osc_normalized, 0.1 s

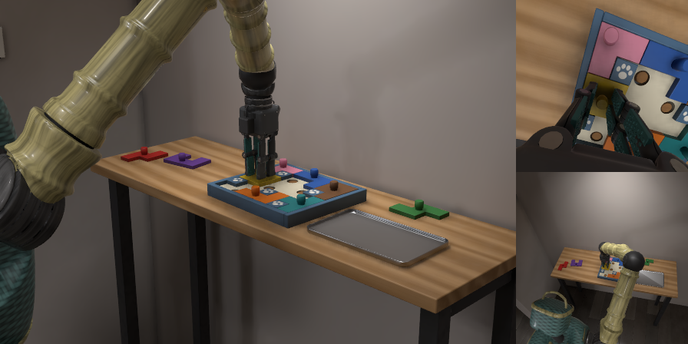R 749 -153 51, 1 -1 -100, -12 -99 1, 27. Base. Camera -530 -1276 597, 71 63 -31, 66 -75 -1

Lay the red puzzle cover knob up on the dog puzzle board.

[-0.002, 0.000, 0.017, 0.000, 0.000, 0.000, 0.51, 0.000, 0.000, 0.000]
